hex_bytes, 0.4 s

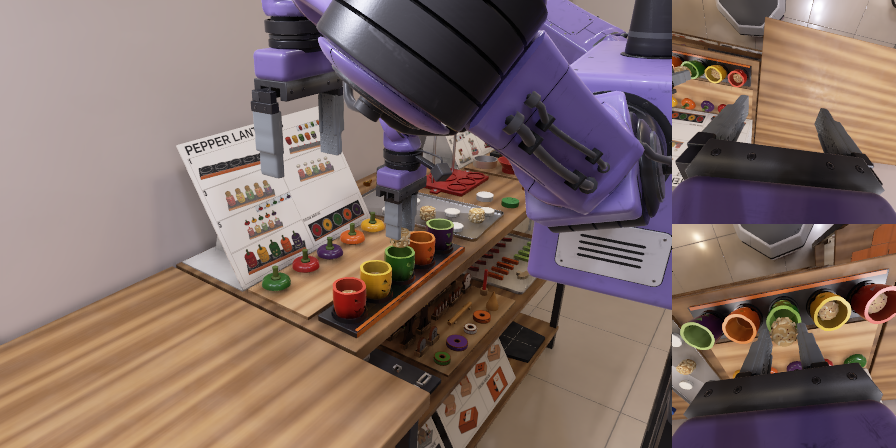R 112 423 899, 0 100 0, -62 0 -78, 37. L -43 188 611, 0 100 0, -62 0 -78, 94. Base. Camera 1341, -1 42 91, 100 2 0

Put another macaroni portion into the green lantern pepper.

8008028A2800800800A5A800800800800800800000800800800
